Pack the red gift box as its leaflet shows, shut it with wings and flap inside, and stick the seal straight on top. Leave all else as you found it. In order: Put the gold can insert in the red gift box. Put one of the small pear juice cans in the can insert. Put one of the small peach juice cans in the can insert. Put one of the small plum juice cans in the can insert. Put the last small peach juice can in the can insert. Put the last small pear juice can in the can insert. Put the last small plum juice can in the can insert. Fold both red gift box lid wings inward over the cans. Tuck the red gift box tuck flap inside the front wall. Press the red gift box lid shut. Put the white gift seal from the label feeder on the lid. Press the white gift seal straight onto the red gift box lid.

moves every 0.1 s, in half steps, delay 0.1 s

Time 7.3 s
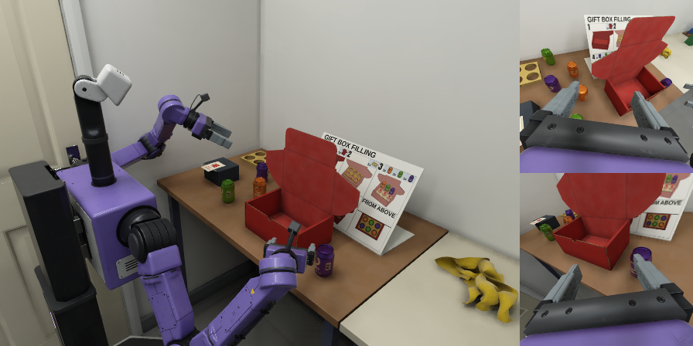C526 R525648444525535590596499474094e459694397 L478606538586551507509500400094e394630588

hold
R500496500 L500496500
R500488500e500490500 L500490500e500490500
R500476500e500478500 L500478500e500478500
R500464500e498462500 L500464500e500464500
R498450500e500452500 L498450500e500450500
R498438500e504442498 L498438500e500440498
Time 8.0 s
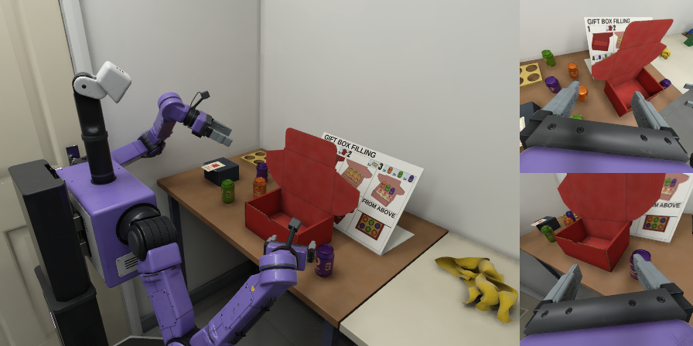C526 R526644444525535590596499474094e459689397 L478603538586551507509500400094e394626588

R500432500e506438499 L498432500e500434498
R500432500e506438499 L500432500e502434498
R500436500e504440500 L500436500e500438498
R500440500e502442500 L500438500e500440500
R500444500e498444500 L500442500e500444500
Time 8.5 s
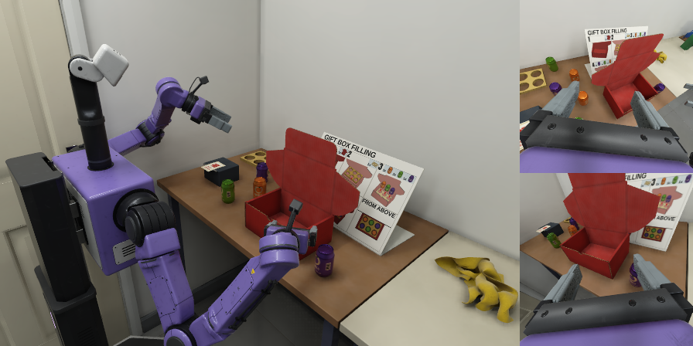C526 R525631444525535590596499474094e460677397 L478590538586551507509500400094e394613587

R500444500e500444500 L500442500e500444500
R500444500e498444500 L500444500e500446500
R500442500e500444500 L500444500e500444500
R500444502e498444500 L500444500e500444500
R498444502e500444500 L500444500e500444500
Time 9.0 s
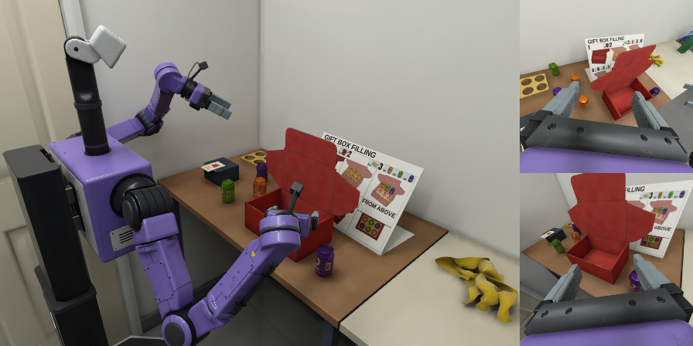C526 R526620444525535590596499474094e460666397 L478579538586551507509500400094e394602587

R498446502e498446502 L500446500e500444500
R500444500e498444502 L500444500e500444500
R500442500e500442502 L500442500e500442500
R500440500e500440500 L498440502e500440500
R500440500e500440500 L498440500e500442500
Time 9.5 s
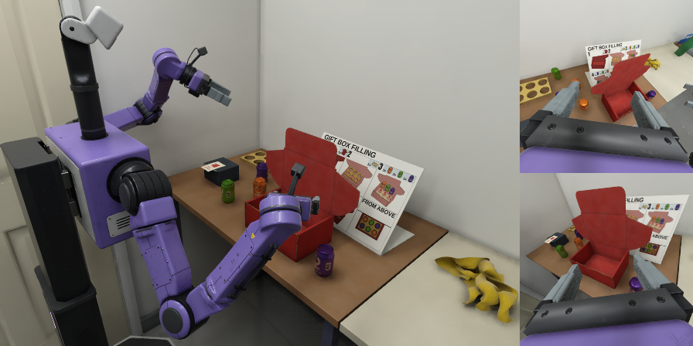C526 R526609445525535590596499474094e460655397 L478568538586551507509500400094e394591587

R500438500e500440500 L498440500e500440500
R500440500e500440500 L500440500e500440500
R500444500e498442500 L500444500e498442502
R500452500e492446501 L500452500e498450502
R498466500e490458503 L500464500e498462502
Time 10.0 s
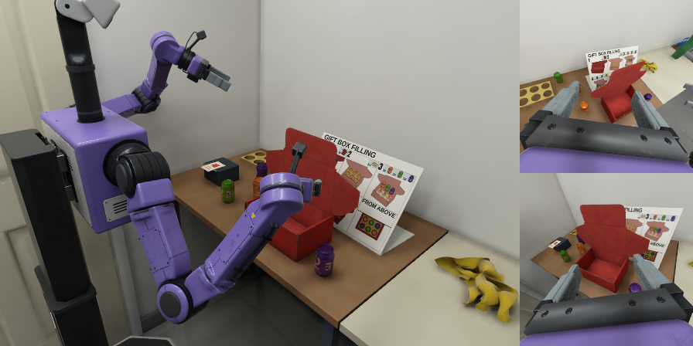C526 R526597445525535590596499474094e460643397 L478556538586551507509500400094e394580587

R498480500
hold
hold
hold
hold
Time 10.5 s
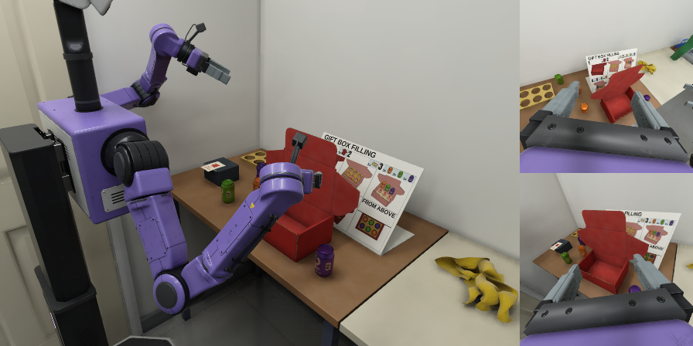C526 R525594444525535590596499474094e459640397 L478553538586551507509500400094e394577588

B500500496
B500500489
R500498500 B501500479
B501500469
B501500460
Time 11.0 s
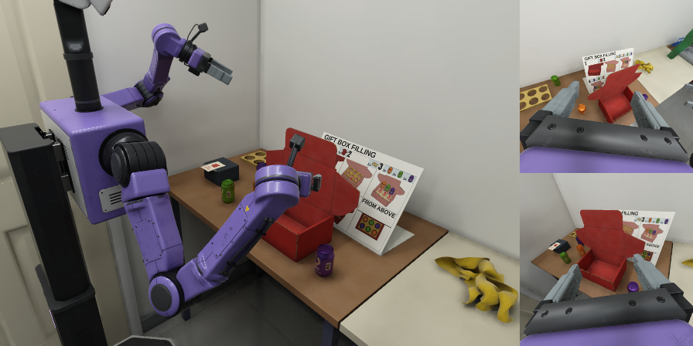C526 R524594437530535589595499469094e455640393 L481553533586551503503500400094e400577587

R500500496 B501500452
B501500445
L500498498 B501500438
B501500432
B502500427
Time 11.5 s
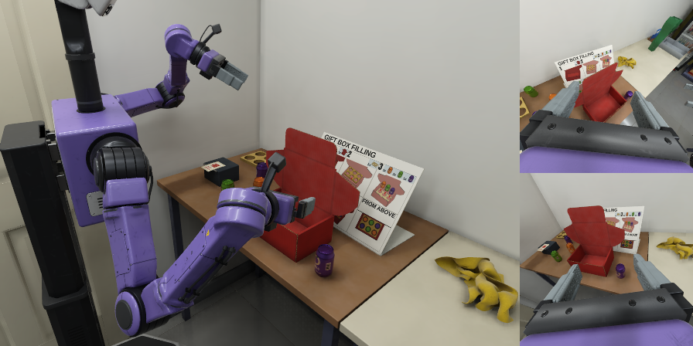C526 R515594409547535581587499450094e438640380 L493553511585551485483500401094e424577581

R498500498 L500500498 B502500422
B502500418
B502500416
B502500415
B502500414
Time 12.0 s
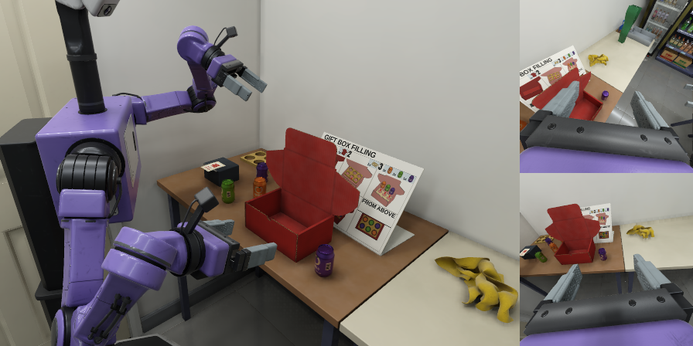C526 R492594373569535564568499427094e411640368 L501553477577551461455500411094e456577564

R500498500 B502500414
B502500416
B502500419
B502500423
B501500428
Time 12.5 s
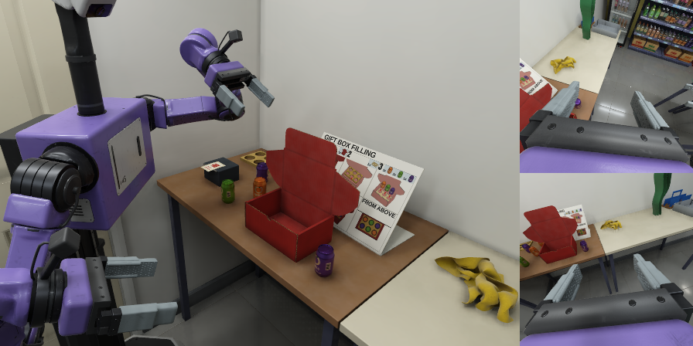C526 R463594347584535543546499411094e386640364 L500553445563551442432500426094e478577543

B501500433
R500500502 B501500440
B502500447
R502500502 B501500454
R504500502 L502500502 B501500462
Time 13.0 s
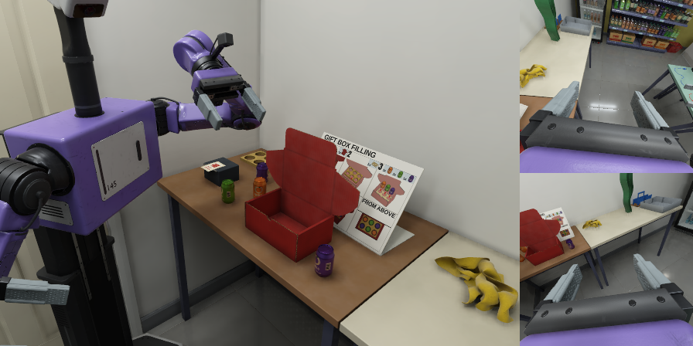C526 R434594332591534523525499403094e362640366 L492553420549551429418500443094e493577519

B501500472
B501500481
L502500504 B500500490
R504498502
hold
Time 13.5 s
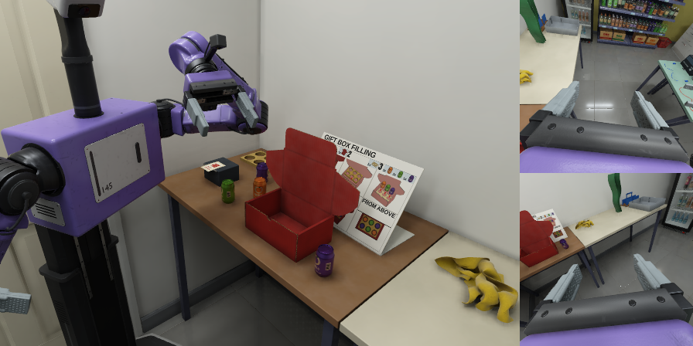C526 R424594328592535516517499402094e353640369 L488553411543551426414500450094e497577509

hold
hold
hold
hold
Le500482516
Le499460532
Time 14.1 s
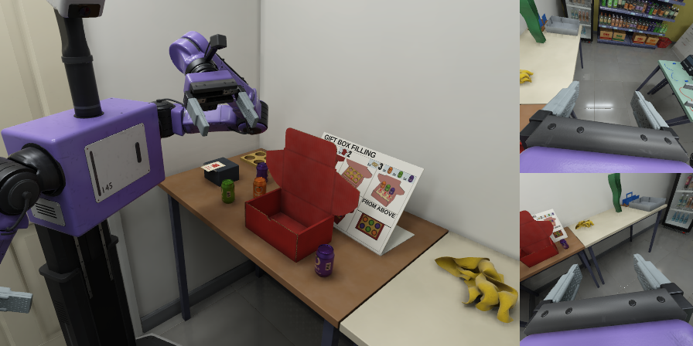C526 R424594329592535516517499402094e353640369 L488553412543551426414500450094e497576509

Le496438554
Le491426561
Le483416565
Le477414564
Le471414563
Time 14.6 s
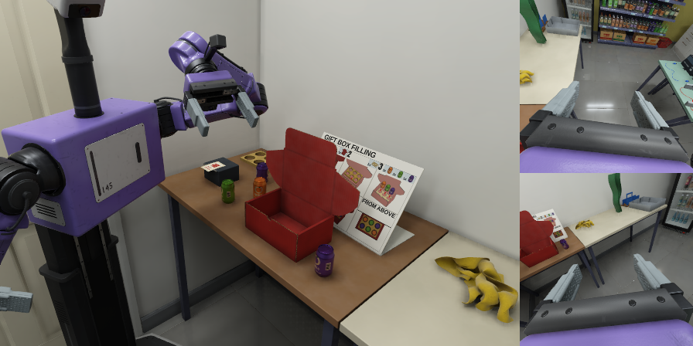C526 R424594329592535516517499402094e353640369 L488553411544551426414501449094e496562520

Le473430547
hold
hold
hold
L502500500
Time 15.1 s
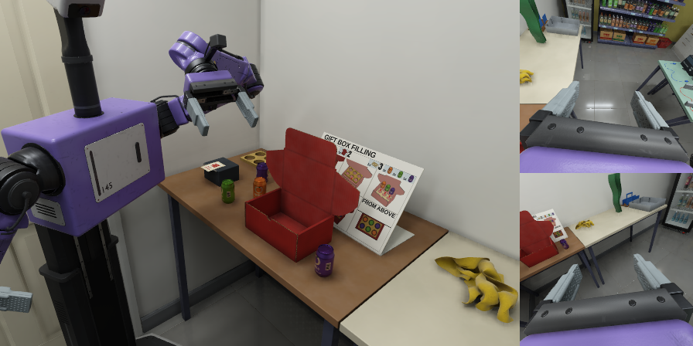C526 R424594329592535516517499402094e353640369 L488553412543551426414500450094e492554526

hold
hold
B501500500
B508500500
B521500499
B537500499
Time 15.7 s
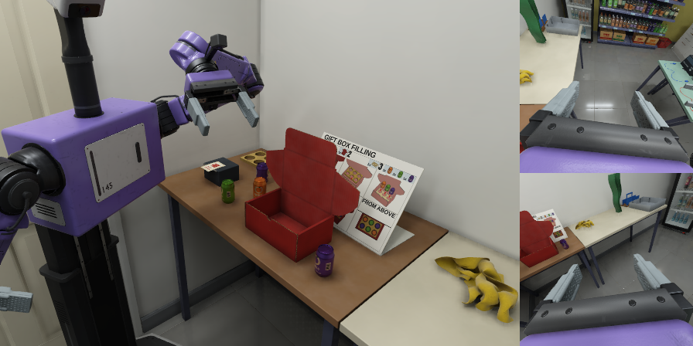C526 R425593328593534516517499402094e357640367 L489552411544551426414500450094e496554525

B549500499
B557500499
B560500499
B557500499
B549500499
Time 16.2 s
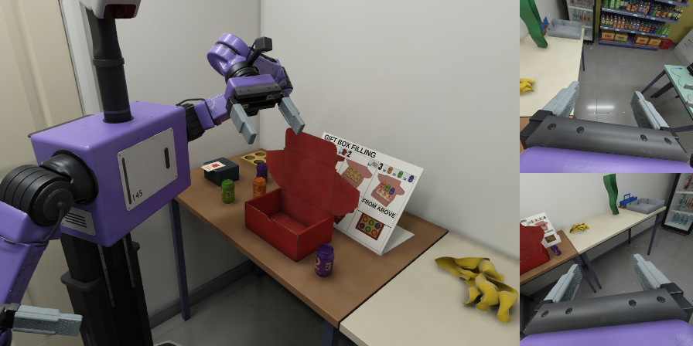C526 R451594317592535516517499402094e382640356 L516553399543551426413500450094e522554513

B538500499
B523500500
B509500502
B503500509
B504500520
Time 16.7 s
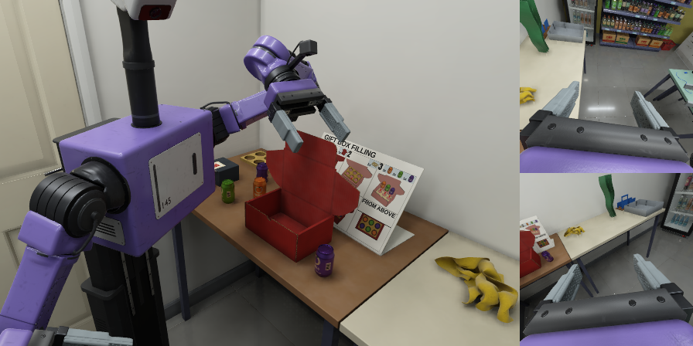C526 R464594311592535516517499402094e393640351 L528553394543551426413500450094e531554509

B507500533
R512502499 L512504501 B510500544
B513501554
B515501563
R500498504 B517501570
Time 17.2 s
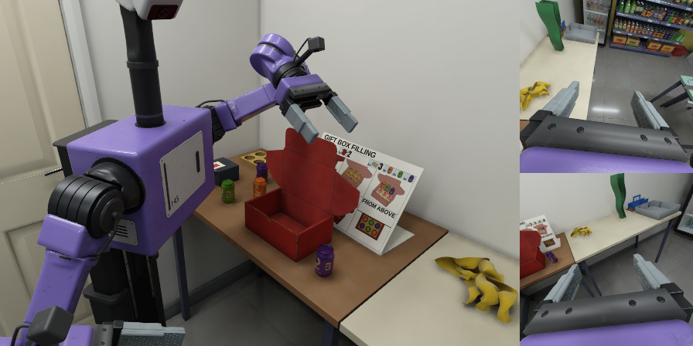C526 R489594317589535529532499405094e416640346 L540553408554551433422500438094e526554525

B518501574
B519501579
B519501581
R504500502 L502500502 B520502582
B519501580
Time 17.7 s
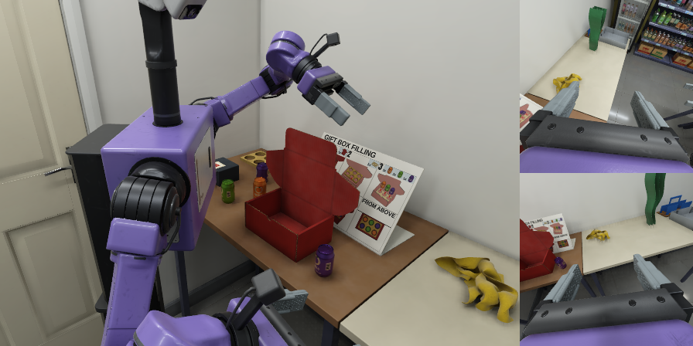C526 R528594335579535550554499416094e447640344 L555553436568551448440500420094e514554543

B518501575
B517501569
R496500498 B516501564
R498500498 B513501555
R498500498 B511501544
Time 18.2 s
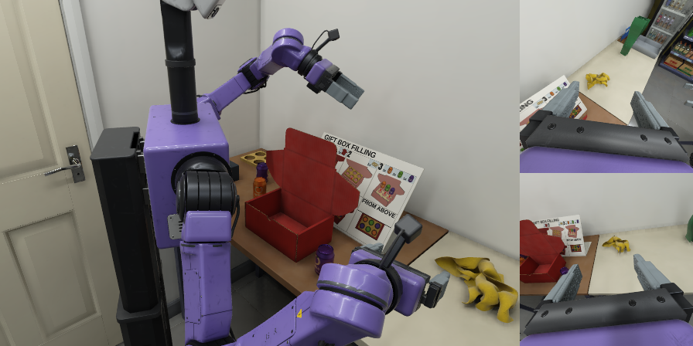C526 R567594367562535571576499435094e489640353 L564553471580551470465500406094e493554564

B508500533
L496498496 B505500521
R496500496 B502500510
R495500493 L499498494
hold
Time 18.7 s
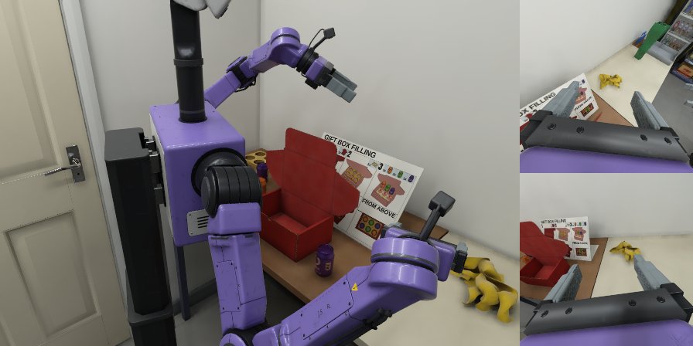C526 R577594379555535576581499442094e498640357 L564553482583551477473500404094e487554567

R498500498
hold
hold
L493514525498490502500
L487528549494480503500
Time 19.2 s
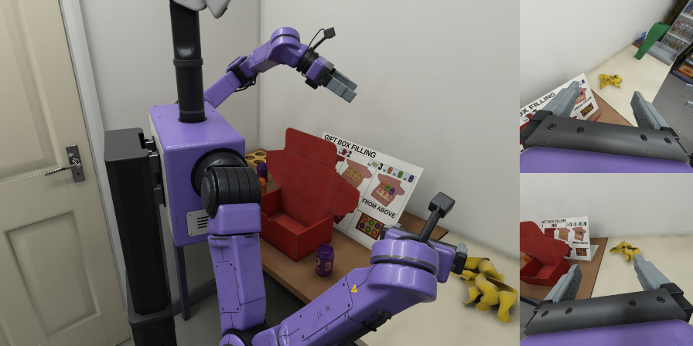C526 R576594378555535576581499442094e497640357 L564553482583551477473500404094e487554567

L479546582489468507500
L475560604487460509500
L471568618485454510500
L469570621485450510500
L469572623485450510500
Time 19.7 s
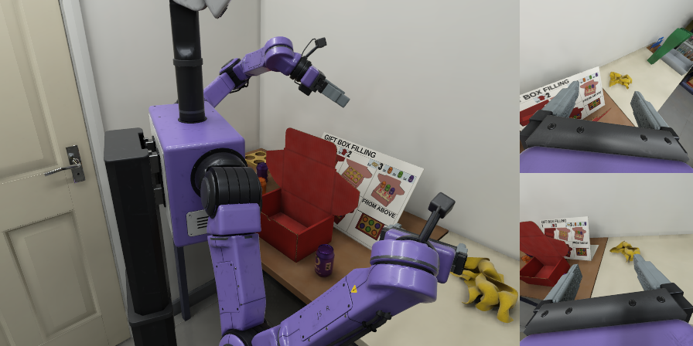C526 R576594378555535576581499442094e497640357 L560562499584554492496492400094e477558576

L467572621485450510500
L467572623485450510500
L465572623485448510500
L465574625485448510500
L465574623485448510494
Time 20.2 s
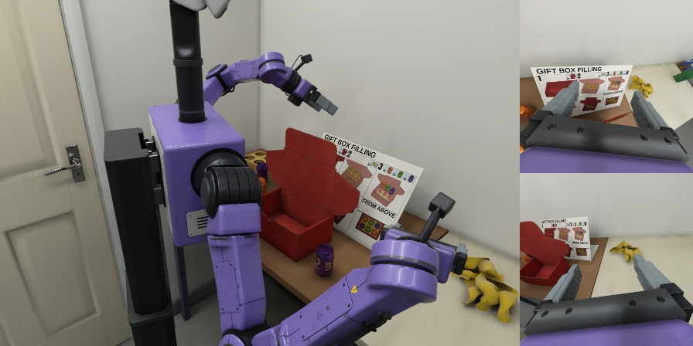C526 R576594378555535576581499442094e497640357 L554576523579559513529482406094e464564583

L465572621485450510500
L463572621485450510489
L463574621485450512500
L461574621485450510495
L463572621485450510500
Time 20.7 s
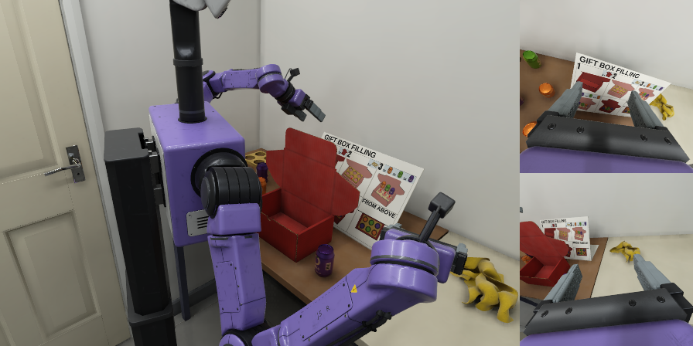C526 R576594378555535576581499442094e497640357 L548591546567567531560476423078e451571587

L461572619485450510495
L461572619485450510500
L461572617485450510496
L461572619487450511500
L461574617485450510495
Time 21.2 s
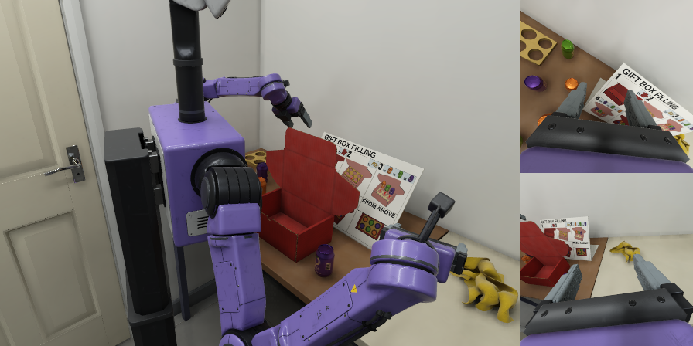C526 R576594378555535576581499442094e497640357 L540605569550575543583474450069e441576588

L459572616485450510500
L460572614485450510495
L460572614485450510500
L460572612487450511495
L460572612485450510500
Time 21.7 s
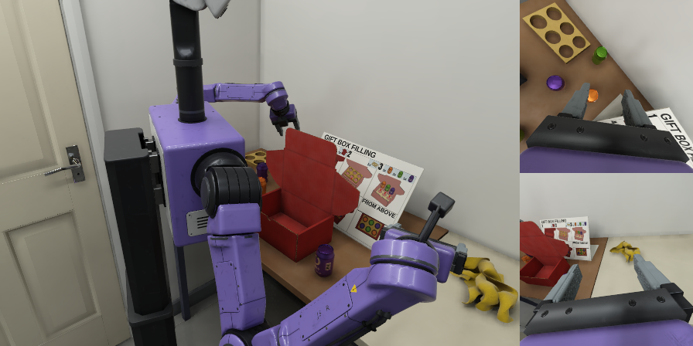C526 R576594378555535576581499442094e497640357 L533619592528583548596477484054e437579587

L460572612485450510496
L460570612485450510500e514514503
L460572612485450510500
L462570611487450511500
L462570611487452511500
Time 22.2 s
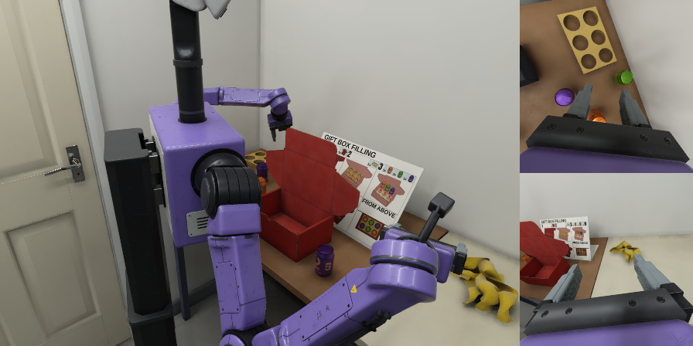C526 R576594378555535576581499441094e498641357 L526633614506589545597484519050e439581588

L462570609487452509500
L462570609485452508500
L463568607485452508500
L463566601487452509500
R500500500 L471554585489460507500
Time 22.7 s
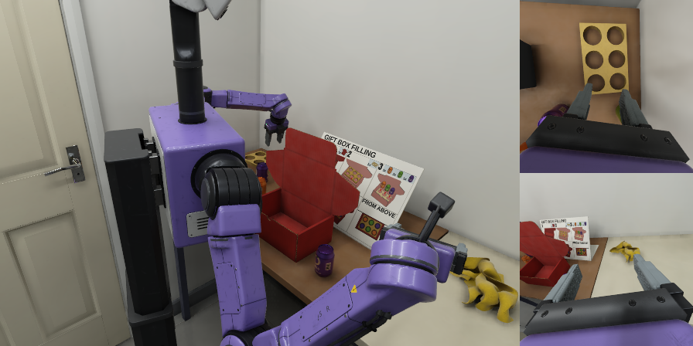C526 R576594378555535576581499441094e498641357 L519646634488593535588493548050e447583588

L477542566491468505500
L488526541
L494512521
hold
hold
